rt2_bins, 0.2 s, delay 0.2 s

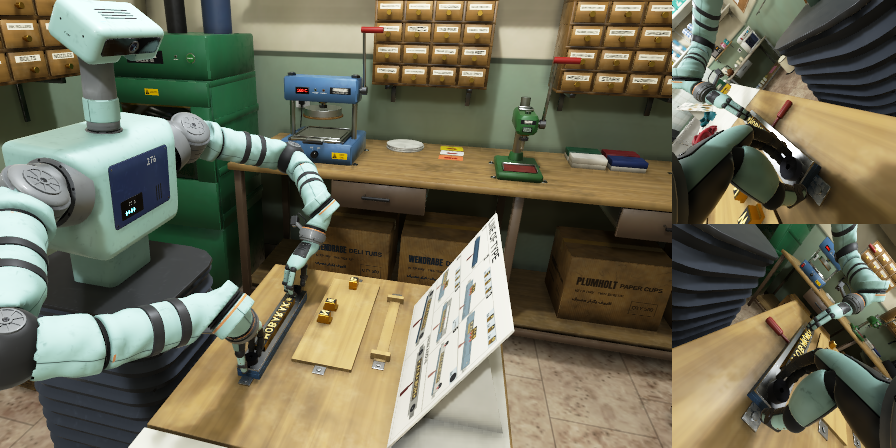R 376 -141 37, 1 -1 -100, -2 100 -1, 36, tips 13 15 104, 20 63 105, 5 64 105. L 379 129 38, 0 2 -100, 22 97 2, 36, tips 13 -15 104, 20 -64 106, 5 -64 106. Base. Camera 705 -784 631, -23 89 -40, 97 25 1

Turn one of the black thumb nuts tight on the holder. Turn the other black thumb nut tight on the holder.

0 128 129 128 128 128 217 141 128 128 128 128 128 128 128 128 128 126 127 127 129 128 214 142 128 128 128 128 128 128 128 128 128 128 128 128
